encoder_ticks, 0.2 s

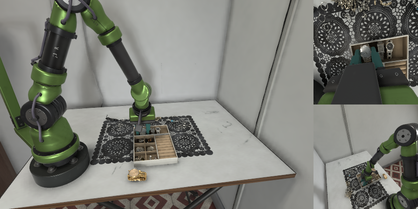R joints 50 20 20 136 24 28 -112, 293 -99 746, 23 24 -94, 70 -71 -1, 32. Camera -150 -517 1156, 72 55 -43, 61 -79 -1
2618,2278,2272,3591,2325,2366,770,32

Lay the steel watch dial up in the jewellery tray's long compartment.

2618,2278,2272,3591,2325,2366,770,47
